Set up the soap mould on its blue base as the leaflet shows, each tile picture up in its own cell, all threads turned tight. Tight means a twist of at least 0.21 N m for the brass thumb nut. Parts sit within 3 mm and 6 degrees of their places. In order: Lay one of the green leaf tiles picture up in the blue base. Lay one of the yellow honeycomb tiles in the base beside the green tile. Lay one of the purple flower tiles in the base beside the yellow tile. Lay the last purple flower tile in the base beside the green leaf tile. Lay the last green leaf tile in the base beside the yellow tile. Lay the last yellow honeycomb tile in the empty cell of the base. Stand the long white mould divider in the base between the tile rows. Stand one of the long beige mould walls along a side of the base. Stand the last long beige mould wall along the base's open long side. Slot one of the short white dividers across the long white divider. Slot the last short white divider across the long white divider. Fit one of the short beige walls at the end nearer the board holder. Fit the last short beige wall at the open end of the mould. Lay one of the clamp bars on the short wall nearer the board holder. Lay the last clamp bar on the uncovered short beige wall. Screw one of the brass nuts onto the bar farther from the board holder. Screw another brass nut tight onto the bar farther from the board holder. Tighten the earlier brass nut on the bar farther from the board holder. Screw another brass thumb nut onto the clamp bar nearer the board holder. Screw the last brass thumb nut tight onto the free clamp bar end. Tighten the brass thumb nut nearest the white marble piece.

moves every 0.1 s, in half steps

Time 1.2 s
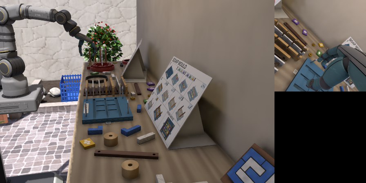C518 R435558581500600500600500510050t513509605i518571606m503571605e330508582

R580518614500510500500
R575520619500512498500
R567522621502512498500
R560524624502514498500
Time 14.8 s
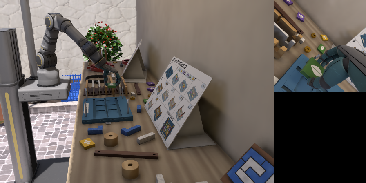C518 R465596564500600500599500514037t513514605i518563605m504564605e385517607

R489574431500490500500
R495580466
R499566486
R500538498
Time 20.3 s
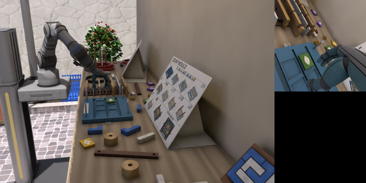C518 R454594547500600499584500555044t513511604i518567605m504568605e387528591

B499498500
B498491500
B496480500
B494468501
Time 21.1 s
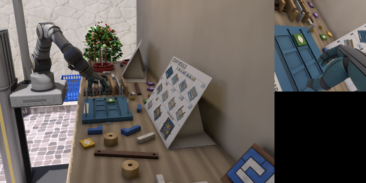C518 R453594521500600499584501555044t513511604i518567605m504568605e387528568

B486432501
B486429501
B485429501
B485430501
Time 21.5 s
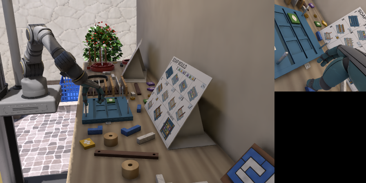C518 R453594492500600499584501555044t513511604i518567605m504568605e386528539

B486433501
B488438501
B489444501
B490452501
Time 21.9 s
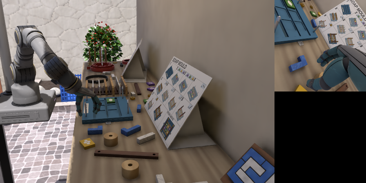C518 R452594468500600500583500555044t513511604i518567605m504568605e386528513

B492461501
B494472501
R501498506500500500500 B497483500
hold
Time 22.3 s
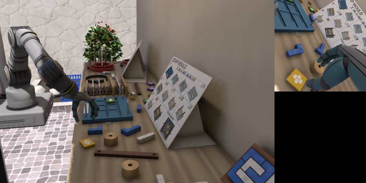C518 R452594457500600500583500555044t513511604i518567605m504568605e385528501

R501498504
hold
hold
hold
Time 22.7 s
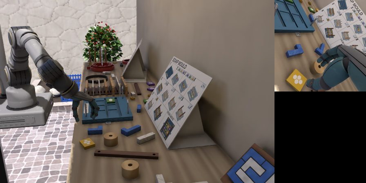C518 R452594458500600500583500555044t513511604i518567605m504568605e385528501

hold
R500516500t500499500i500502500m500501500
R502536498t500496500i500504500m500504500
R502564498
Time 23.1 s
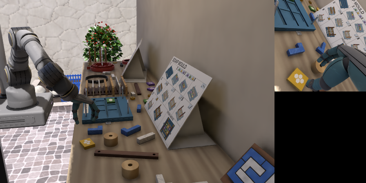C518 R452598458500600500583500555048t513509605i518570605m503570605e386528500

R501584496
R501594496t500499500
R501592496
R500574498
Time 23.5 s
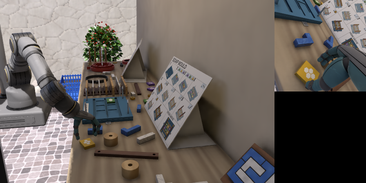C518 R452614457500600500583500555052t513507604i518571605m503572605e388533496

R500554500
R500528500
hold
hold
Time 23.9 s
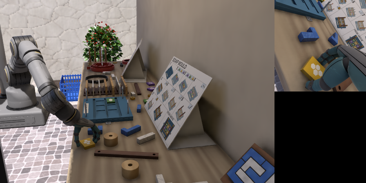C518 R452619457500600500583500555052t513507604i518571605m503572605e389536494

R500500502
hold
Rt500503500i500497500m500497500
Rt500505500i500495500m500495500
Rt500505500m500495500
Rt500505500i500495500m500495500
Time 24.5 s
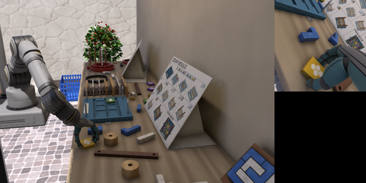C518 R452619457500600500583500555043t513511605i518567605m504567605e389536494

Rt500504500i500495500m500495500
Rt500504500m500496500
Rm500499500
Rt500512498i500494499m500498499
Rt501520496i500489497m500495498
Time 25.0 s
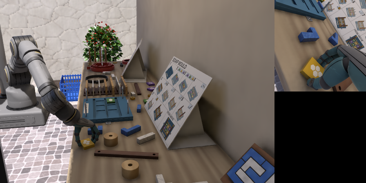C518 R452619457500600500583500555039t513513605i518564606m504565605e389536494

Rt501521495i500487497m500494498
R500496500t502521495i499486497m500492498
R500486500
R500472500
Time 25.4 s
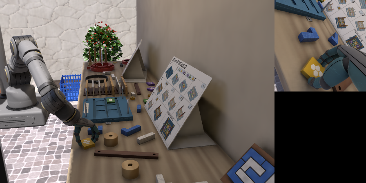C518 R452618457500600500583500555037t513515604i518564605m503564605e389536494

R500456502
R502446502
R502450502t501519496
R500460500
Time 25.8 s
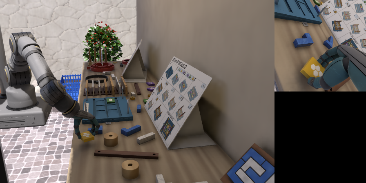C518 R452610457500600500583500555037t513515604i517564605m503564605e388533496

R500478500
Rt501518497i500488498m500493499
Rt501517497m500494499
hold
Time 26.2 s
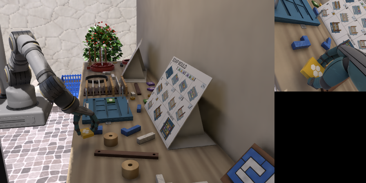C518 R452607457500600500583500555037t513514605i518563605m503564605e387532497

Rt501516497i500489498
Ri500490498
Rt501515497 B502505500
Rm500495499 B505515500
B509527499
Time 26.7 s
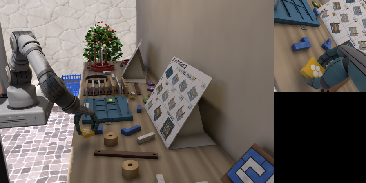C518 R452608460500600500583500555037t513514604i518563605m503564605e387532499

Rt501516497 B512538499
Rt501517497i499489498m501494499 B516547499
Rt501518497 B518554499
B520560499
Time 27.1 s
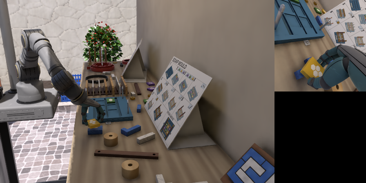C518 R455608480500600500584500555037t513514605i517563605m504564605e390532518

Ri500489498 B522565498
B523568498
Rt501516497 B523569498
B522567499
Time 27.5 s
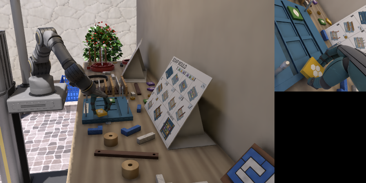C518 R459608508500600500584500555037t513514605i518563605m504564605e394532545

Rt501515497i500490498 B521563499
Rm500495498 B519558499
Rt501514497 B517551499
Rt501515497 B514542499
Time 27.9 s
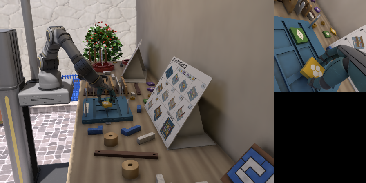C518 R462607532500600499584500554037t513514604i518563605m504564605e397532570

Rt501518497i499489498m500494499 B511531499
Rt502520496i499488498m500493499 B507521499
Rt502521495i499487497
hold
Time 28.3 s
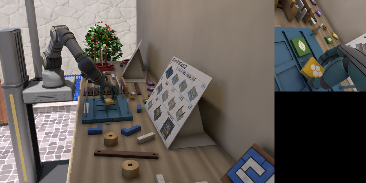C518 R463607539500600499584500554037t513514604i518563605m504564605e399532580

Rt502519496i500488498
Rt501518496
Rt501517497i500489498m500494498
Rt501516497i499489498
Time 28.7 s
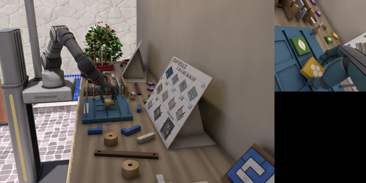C518 R463608538500600500584500554037t513514604i518563605m504564605e399532579

Rt501515497i499490498
Rm500495499
hold
hold
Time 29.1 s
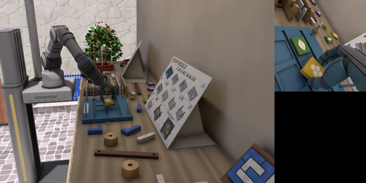C518 R463608538500600500584500554037t513514604i518563605m504564605e399532579

R503502503500508500500t501517497i500489498m500494499
R507504505500516500500
R510506508500530500500
R512508510500538500500
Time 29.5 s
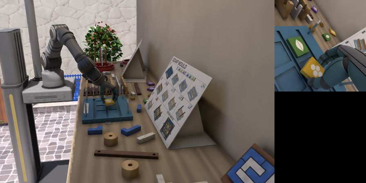C518 R464608539500600500590500544037t513514604i518563605m504564605e399531581

R515508511500542500500
R515508511500542500500
R512508510500536500500t501515497i499490498
R510506506500526500500
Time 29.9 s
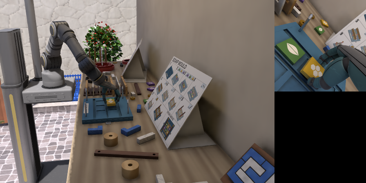C518 R467610541500600500598500522037t513514604i518563605m504564605e398527585

R505504505500514500500
R502500502
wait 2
Rt501517497
hold
R502500502498500500500
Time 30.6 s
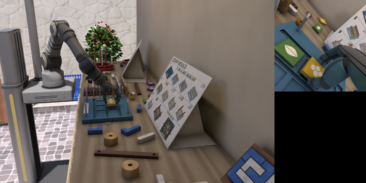C518 R467610541500600500598500518037t513514604i517563605m504564605e398526586

R505502503
R505502505496500499500
R503504503
R503506503
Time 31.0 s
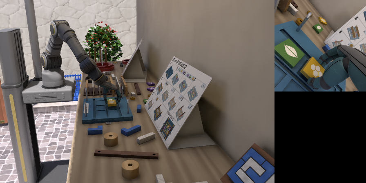C518 R468611542500600498598500518037t513514604i517563605m504564605e398525586

R502510500
R502512500
R500512500
R500510500
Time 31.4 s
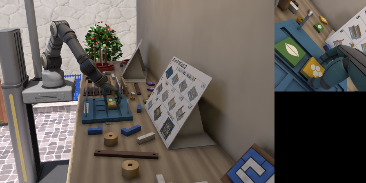C518 R468613542500600498598500518037t513514604i517563605m504564605e398526586

R500510502
R500510500
R500510500
hold
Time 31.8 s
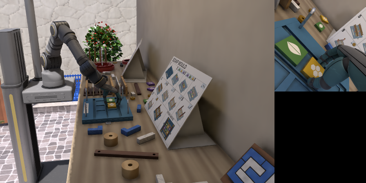C518 R468614542500600498598500518037t513514604i517563605m504563605e398527585

R500500500
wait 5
Rt500515497
R502500500t500507499i500496499m500498499
Rt500499500i500501500m500501500
hold
Rt500499500i500502500m500502500
Rt500498500i500502500m500502500
Rt500498500i500503500m500503500
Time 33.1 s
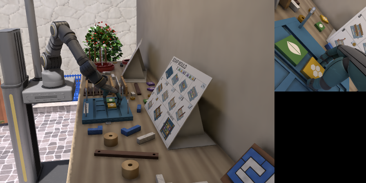C518 R468614541500600498598500518042t513511604i517566605m504566605e398527585

Rt500498500i500502500m500502500
Rt500499500
R500484502
R500462502
R503428503t500501500
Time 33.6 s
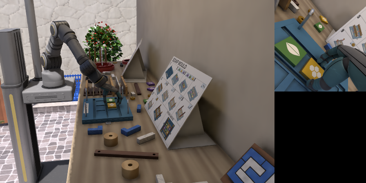C518 R468612542500600498598500518045t513510604i517567605m504568605e398526586

R506400509500502500500
R523396532500510500500
R542412562500520500500
R562444589500530500500
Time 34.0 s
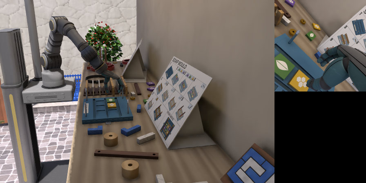C518 R471596546500600498599500513044t513511604i517567605m504568605e395520594

R574470605500536500500
R579486610502538500500
R579492612502538500500
R580492614502538500500
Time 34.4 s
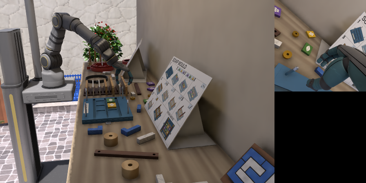C518 R483592565500600498600500491044t513511604i517567605m504568605e397516605

R580492614500538500500
R580492614502540500500
R580494614502540498500
R580494614502540498500
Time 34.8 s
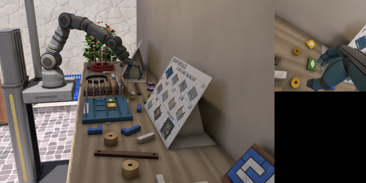C518 R497591584499600499595501468044t513511604i517567605m504568605e403517617

R580494614500538498500
R578492614500538500500
R579492612500540500500
R579498612502540500500
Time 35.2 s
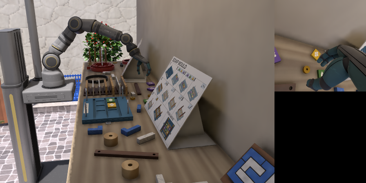C518 R510589604499600499585501447044t513511604i517567605m504568605e412525631

R579508610502538498500
R563538593502532498500
R545570566500522498500
R524582536500514500500
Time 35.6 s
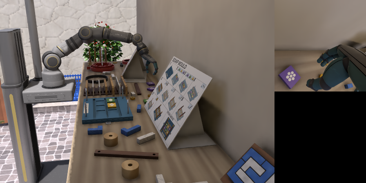C518 R522595621499600500573500431044t513511604i517567605m504568605e423540639

R511572514
R503546503
hold
hold
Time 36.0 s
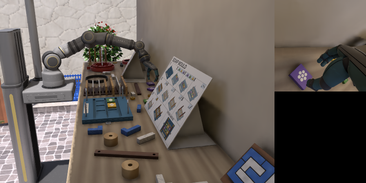C518 R523605623499600500571500429044t513511604i517567605m504568605e425546641

hold
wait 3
R499500496
hold
hold
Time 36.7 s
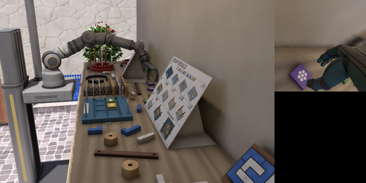C518 R523605622499600500571500429044t513511604i517567605m504568605e425545641

hold
R500516502500504500500t500499500i500501500m500501500
R501534504502510498500t500496500i500504500m500504500
R501556506502514498500
R501564506500516498500
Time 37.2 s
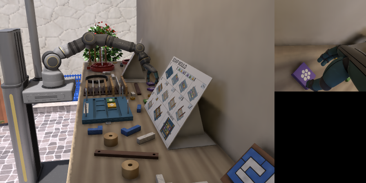C518 R523610623500600500568500426050t513508604i518570605m503570605e426548642

R501560504t500499500
R500548502
R500528498
hold
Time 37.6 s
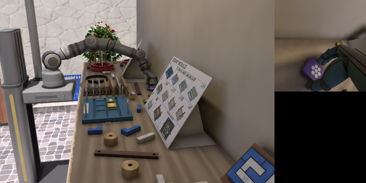C518 R523619624500600500564500423052t513507604i518571605m503571605e428553643

hold
hold
Rt500503500i500497500m500497500
Rt500505500i500495500m500495500
Rt500505500i500495500m500495500
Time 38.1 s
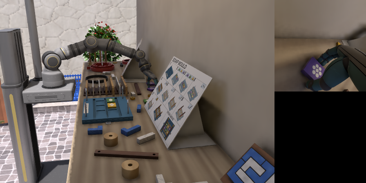C518 R523619623500600500564500423047t513509604i517569605m503569605e428553643

Rt500505500i500495500m500495500
Rt500504500i500495500m500495500
Rt500504500
Ri500498500m500499500
Rt501512498i500494499m500498499
Rt501520496i500489498m500495498
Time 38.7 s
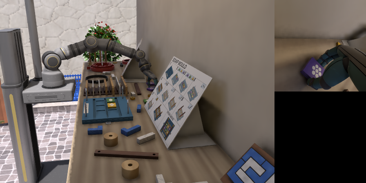C518 R523619624500600500564500423038t513514604i518564605m503565605e428553643

Rt501520495i500488497m500494498
R500496498t501521495i500486497m500492498
R500478498
R497454495
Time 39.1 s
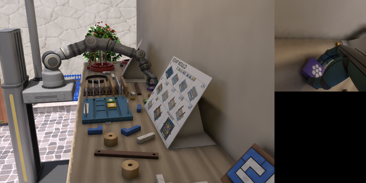C518 R523617623500600500564500423037t513515604i518564605m503564605e428553643

R490422482502494500500
R482402465502490500500
R468404439500482500500t502519496
R456420418500476500500
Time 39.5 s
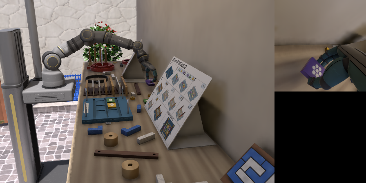C518 R520602617500600500569500428037t513514604i518564605m503564605e423542641

R443448398500468502500i499487498
R437470387500466502500t501518497i499488498m500493499
R435486381500464502500
R436492383500464500500t501517497i500489498m500494499
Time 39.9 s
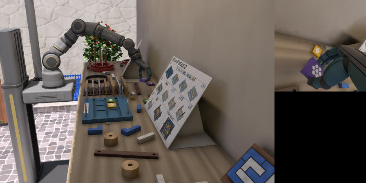C518 R509597597500600501583501444037t513514605i517563605m503564605e415527631

R435494381500464500500t501516497
R435494381500464500500t501515497i500490498
R435494381500464500500t501514497i499491498
R436494383500464500500m500495499
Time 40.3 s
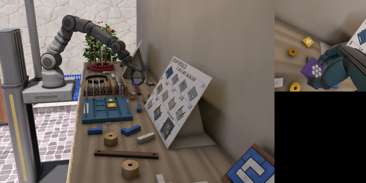C518 R498596577500600501593500463037t513514604i517563605m503564605e407520614

R435494381498464500500
R433494379498464502500t501517497i500490498m500494498
R435496379500462500500t501519496i500488498
R433496379500462500500
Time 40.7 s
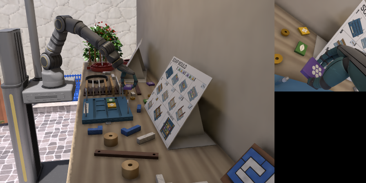C518 R487595557500600500599501484037t513514604i517563605m503563605e400520600

R435496379500464500500
R435496381500464500500
R436506383500464500500
R439522388500466500500
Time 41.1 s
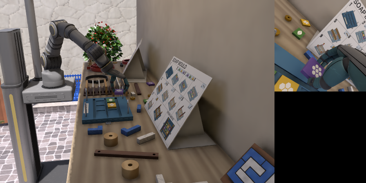C518 R476595536500600500600500506037t513514604i517563605m503564605e397525586

R449552409500472500500
R464576436500480502500
R480578465500488502500
R491564486
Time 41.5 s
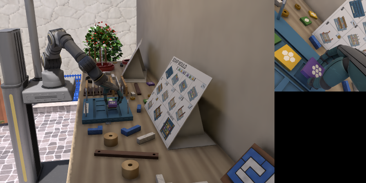C518 R470607525499600501598501517037t513514604i517563605m503564605e397536575

R499536496
hold
R502504502
R500500502t500518497m501494499
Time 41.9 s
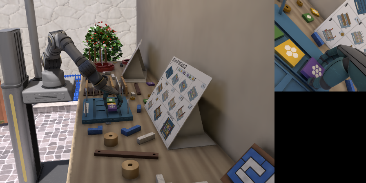C518 R470610525499600501598501518037t513514604i517563605m503564605e398538573

hold
R500498502498500498500
R502500502
R503502503500498498500t501516497i500490498
